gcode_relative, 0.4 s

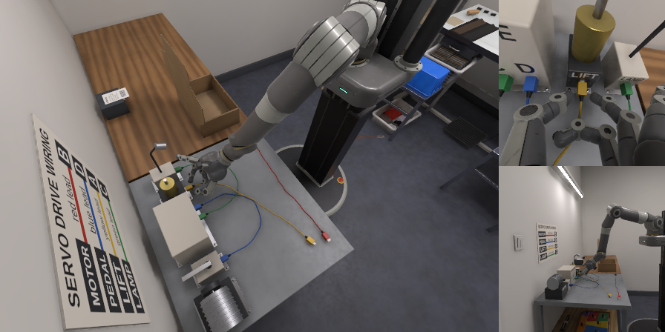R 700 -70 850, 68 -24 -69, -17 -97 17, 28, tips 0 -27 175, 30 125 157, 0 25 178, -30 -25 119. Camera 800 399 1669, -33 -42 -84, -80 61 1

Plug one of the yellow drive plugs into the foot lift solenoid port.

G91 G1 X-8.3 Y-2.0 Z-2.9 A1.0 B0.2 C2.9 S27.7
